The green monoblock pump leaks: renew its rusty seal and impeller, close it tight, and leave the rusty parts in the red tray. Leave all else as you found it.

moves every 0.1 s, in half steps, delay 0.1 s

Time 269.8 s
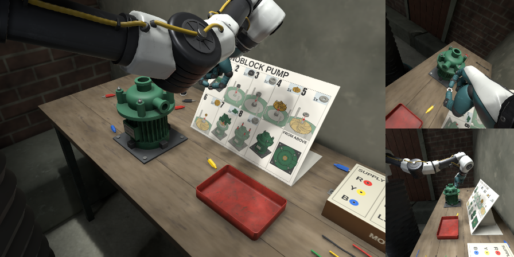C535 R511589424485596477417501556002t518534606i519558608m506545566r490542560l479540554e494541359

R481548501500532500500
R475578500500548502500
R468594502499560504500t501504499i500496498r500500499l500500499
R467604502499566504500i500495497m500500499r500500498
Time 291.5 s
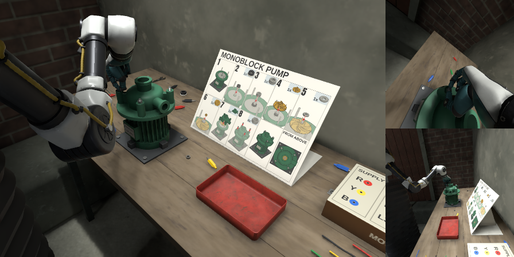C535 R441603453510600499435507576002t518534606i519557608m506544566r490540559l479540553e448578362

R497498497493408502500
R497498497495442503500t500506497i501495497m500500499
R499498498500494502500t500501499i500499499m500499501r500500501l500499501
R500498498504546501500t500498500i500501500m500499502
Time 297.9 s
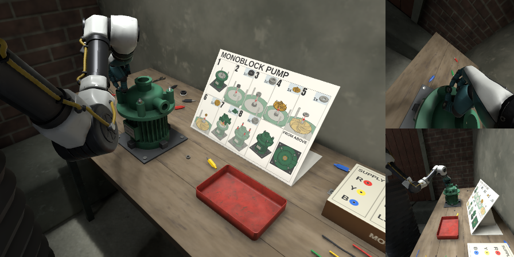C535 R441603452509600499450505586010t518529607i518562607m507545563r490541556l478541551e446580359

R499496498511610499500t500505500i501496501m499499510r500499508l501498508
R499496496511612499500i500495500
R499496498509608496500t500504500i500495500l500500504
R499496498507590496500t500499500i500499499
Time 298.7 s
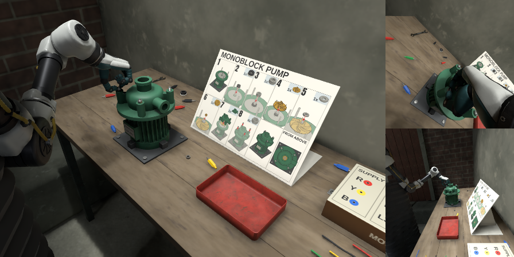C535 R441603452508600499562495578002t518533606i519558607m506543573r490540565l479539558e417583358

R500498498492398500500t500506497i500495498m500500497r500500497l501500498
R500498500492390500500t500507496i501494497m500500497r500500497l500500498
R498498500492390500500m500500497r500500497l500500498
R498498500489388501500i501493497m500500497r500500497l500500498
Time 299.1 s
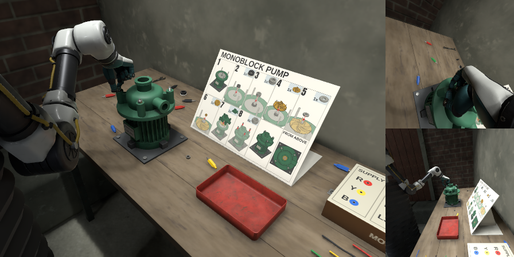C535 R441603452509600499498501600002t519534606i518558607m506543569r491540561l479540555e433584355

R498498501489388501500m500500497l500501498
R498498501489384501500
R496498499489384501500m500501497r499501499l500501498
R496496499491398502500
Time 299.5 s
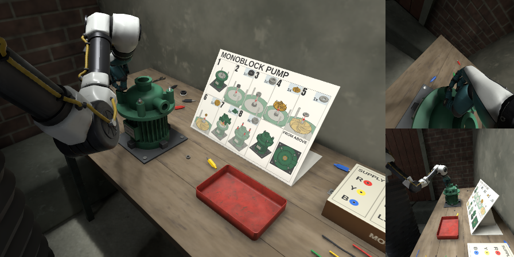C535 R441603452510600499426508567002t519534606i518558607m506543565r491540558l479541552e449577364

R498496500493424502500t499506498i501494497
R498496500498476501500t500502499i501497499m500500501l500500501
R500496500504528501500t500499500i500501500m500499502r501499501
R500498498506572500500t500497501i500503500
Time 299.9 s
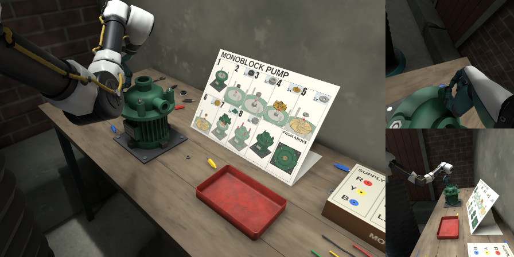C535 R441603452509600499403509521002t519534606i519558607m506544563r490541557l478541551e449569375

R500498498508602500500t500496501i499504500
R499498498510614500500
R497496497513614499500t500499499i500502500m500500501
R497496497511612499500t499500499i500502500m500500505r499500503l500500502
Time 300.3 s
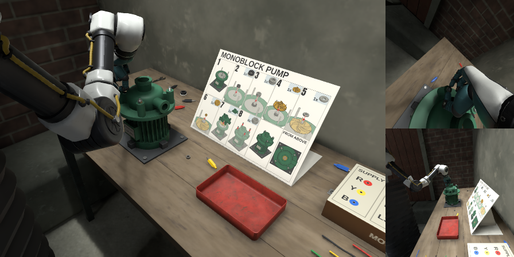C535 R441603453508600499436506577007t519530607i518562607m506543565r491540558l478541552e448578361

R499496498511610499500m500500506l500500503
R499496498511610499500t499505500i500496501m500500507r499501507l501498507
R499498496509610496500i500496501
R499498496507602496500i500496500
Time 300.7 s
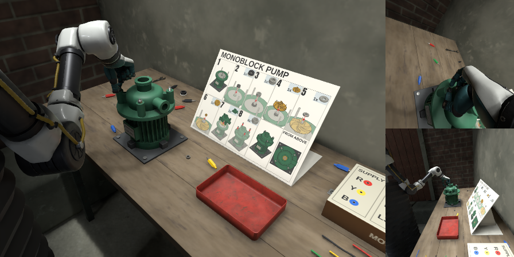C535 R441603452507600500512499599007t518531606i518563607m506543571r490540562l478540556e430584355

R497496497507584498500t500499500i500499500r500500501l500500501
R496496499505546497500t501502499i501496498m500501499r500500499l500500499
R498496500499494498500t501505497i502493496m500500497r500500497l500500497
R500498500494444499500t501508496i502492495m500500497
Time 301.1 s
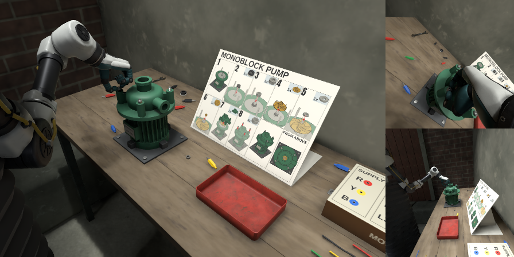C535 R441603452508600500565494576003t518533606i518560608m506543573r490540566l479539559e417583357

R500496500492412500500t500507496m500500497r500500497l501500497
R498496500490394500500t501509496i501493497m500500497r500500497
R498496501490390500500t500509496m500500497l501501498
R498494501491390502500i500492497m500500497r500500497l500501498
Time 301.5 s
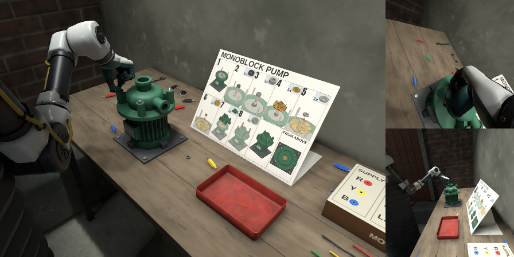C535 R441603452509600499514500599002t518534606i519558607m506543569r490540562l479539556e429584355

R496494499491388502500m500500497l500500498
R496494499489386501500t501510495m500500497r500501497l500500498
R496494499489384501500
R496492499489386501500m500501498r500501498l500501498
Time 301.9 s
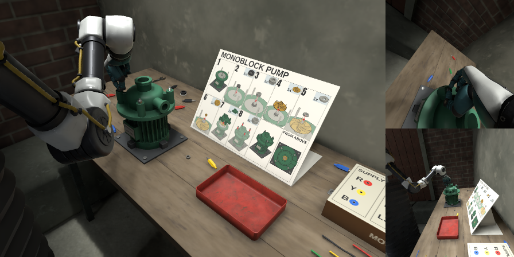C535 R441603452510600499438507578001t518534606i518558608m506543565r490540559l479540553e447579361

R496490499491404502500
R496490499493428502500
R496492499497460503500m500501499r500501499l500501499
hold
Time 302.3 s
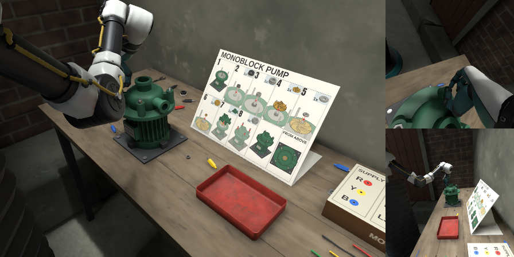C535 R441602452510600500403509521002t518534606i518558608m506544563r490541557l478541551e449569375

hold
Rr499502499
R499494498
R499488498t500508496i501493496
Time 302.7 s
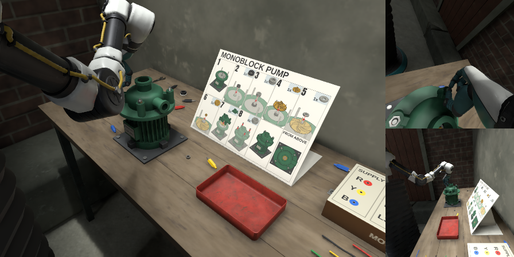C535 R441602453508600500401508514002t518534606i518558608m506545563r490542556l478542551e449568376

R499478498t500507496
R500468492i501494497
R503462478498498500500
R512470443498496500500
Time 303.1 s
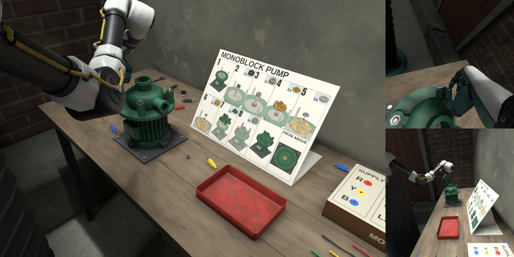C535 R441598452508600500401508514002t518534606i518558608m506545563r489543556l478542551e450567377

R523486409496494501500
R529510392493494504500t500506497
R531528390490492506500
R529546400490492506500
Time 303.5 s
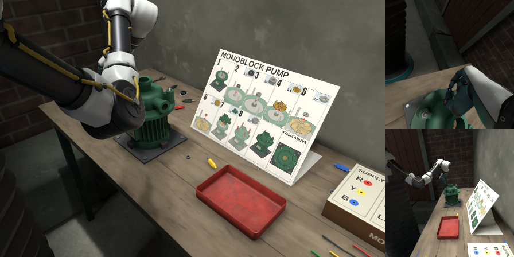C535 R445596436508600498401508511002t518534606i518558608m506545563r489543556l478542551e463571363

R528558406490492506500
R528568412490494508500
R529572418490496506500
R532578421490500506500
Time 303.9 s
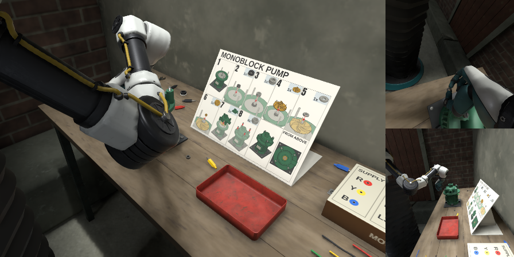C535 R452608416504600491400504505002t518534606i518558608m506545563r489543556l478542551e479569344

R532580428491502504500
R535584433493504504500
R537586435493508502500
R540588438496512501500
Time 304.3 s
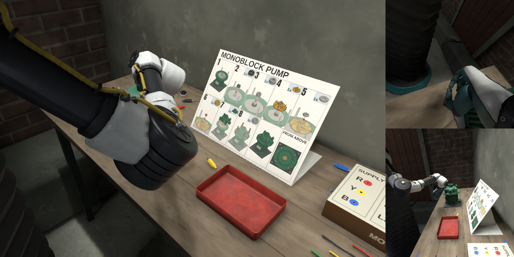C535 R459625400500599485400501505002t518534606i518558608m506545563r489543556l478542551e485566331

R538586446498514501500
R526578463500510502500
R513566481500506500500
R504548493
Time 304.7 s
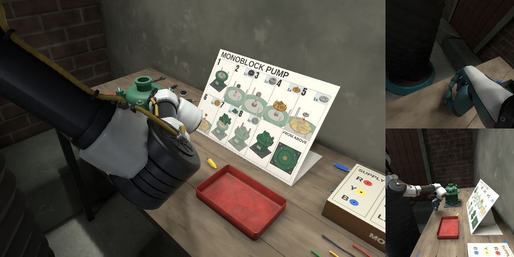C535 R467644389497598483401500514002t518534606i518558608m506545563r489543556l478542551e484567324

R500532498
R498514500
hold
R498498501
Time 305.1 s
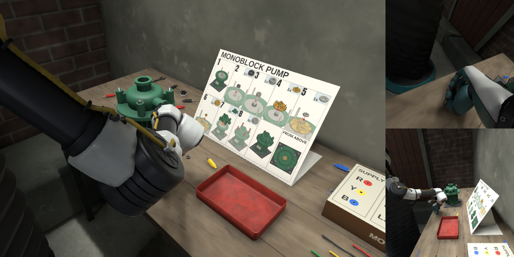C535 R467652388497598483401500515002t518534606i518558608m506545563r489543556l478542551e480571325

hold
Rt501505498i501496498
Rt500502499i500499499
Rt500499500i500501500
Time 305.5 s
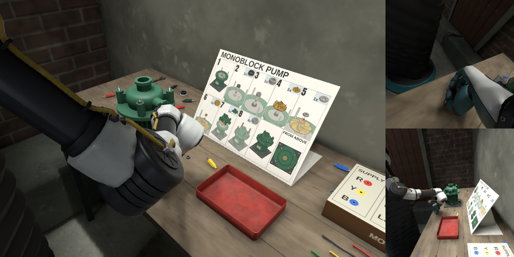C535 R468652388497598483401500515002t518534606i518558608m506545563r489543556l478542551e480571325

Rt500496501i500503500
Rt500494502i499505500
Rt500494500i499506500m500499505r500498504l500499504
Rt499498499m500498507r500499503l500499503
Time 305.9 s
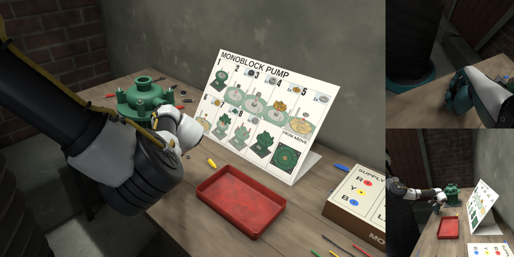C535 R467652388497598483401500515007t518531607i518561608m506545563r489543556l478542551e480571325

Rt500500499m500498507r500498506l501498505
R498492500500502500500i500499500m500500507r500498507l501498506
R498474501t500503499i500497499m500500504l501499504
R495452505500508500500t499500500i500499500m500501503l500500503
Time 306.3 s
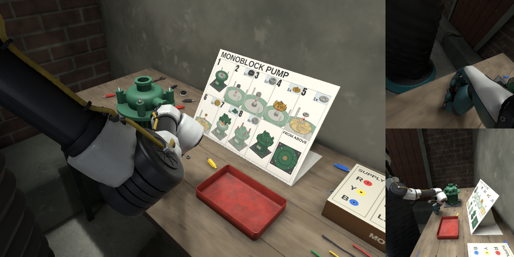C535 R467652388497598483401500516010t518529606i517565608m506543571r490541562l478539557e480571325

R481432518500530498500t500501500
R465420533500552498500
R458412543502562499500
R459408550505564497500l501500500
